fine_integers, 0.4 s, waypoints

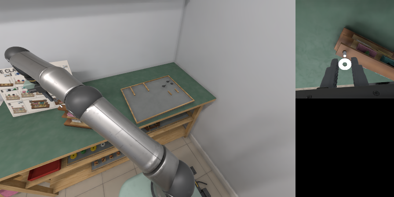R 588 400 964, 1 -1 -100, 0 -100 1, 23. Base. Camera 7 118 1393, 64 -28 -72, -39 -92 0
58773,39958,96429,31345,59,156,2289,0,0,0

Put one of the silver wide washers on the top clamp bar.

58776,39944,93239,31435,79,17,1700,-44,21,-4
